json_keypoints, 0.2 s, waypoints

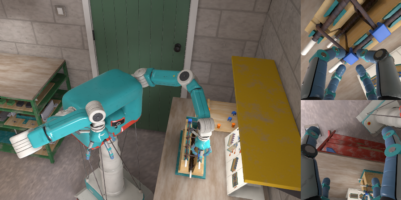R 323 -267 369, 0 1 -100, 0 100 1, 126, tips 0 -73 123, 72 0 123, 0 72 123, -72 0 123. L 576 175 160, 0 0 -100, -55 83 0, 32, tips 0 23 123, 22 0 123, 0 -23 123, -22 0 123. Base. Camera 1027 -716 1287, -53 58 -62, 73 69 1
{"right": {"points": [323.2, -267.7, 488.7, 322.7, -339.6, 368.0, 322.6, -193.5, 369.4], "thumb": [0.0, -72.6, 123.2], "index": [72.4, 0.0, 123.3], "middle": [0.0, 72.4, 123.3], "ring": [-72.4, 0.0, 123.3]}, "left": {"points": [576.2, 174.8, 280.2, 562.0, 196.8, 160.2, 590.6, 153.6, 160.1], "thumb": [0.0, 22.5, 123.3], "index": [22.0, 0.0, 123.0], "middle": [0.0, -22.7, 123.2], "ring": [-22.3, 0.0, 122.9]}, "base": [0.0, 0.0, 0.000]}

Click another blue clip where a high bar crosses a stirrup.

{"right": {"points": [323.1, -267.7, 488.5, 322.6, -339.6, 367.8, 322.5, -193.5, 369.2], "ring": [-72.3, 0.0, 123.3]}, "left": {"points": [576.0, 174.9, 274.7, 561.7, 197.2, 154.7, 590.6, 153.5, 154.6], "thumb": [0.0, 22.8, 123.1], "index": [22.3, 0.0, 122.8], "middle": [0.0, -23.1, 123.2], "ring": [-22.8, 0.0, 122.9]}, "base": [0.0, 0.0, -0.001]}
